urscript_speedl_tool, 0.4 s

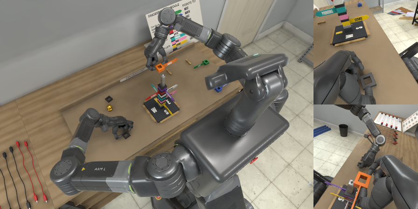R 15 693 632, 24 90 -35, -82 0 -57, 16, tips 17 25 107, 17 67 108, 6 45 63, -10 43 56, -22 42 51. L -154 972 429, 29 90 -33, -75 0 -67, 26, tips 16 -18 107, 16 -75 108, 6 -44 74, -10 -40 66, -21 -39 60. Base. Camera 1004, 1 85 53, 100 -1 0

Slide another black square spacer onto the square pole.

speedl(in_tool([0.039, 0.000, 0.041, -0.02, 0.03, -0.01]), a=5) # right
rq_move(252) # right
set_thumb([0.000, 0.000, 0.000]) # right
set_index([0.000, 0.000, 0.000]) # right
set_middle([0.000, 0.000, 0.000]) # right
set_ring([0.000, 0.000, 0.000]) # right
set_little([0.000, 0.000, 0.000]) # right
speedl(in_tool([-0.017, -0.001, 0.036, 0.01, 0.00, -0.02]), a=5) # left
rq_move(184) # left
set_thumb([0.000, 0.000, 0.000]) # left
set_index([0.000, 0.000, 0.000]) # left
set_middle([0.000, 0.000, 0.000]) # left
set_ring([0.000, 0.000, 0.000]) # left
set_little([0.000, 0.000, 0.000]) # left
set_base([0.000, 0.000, 0.000])
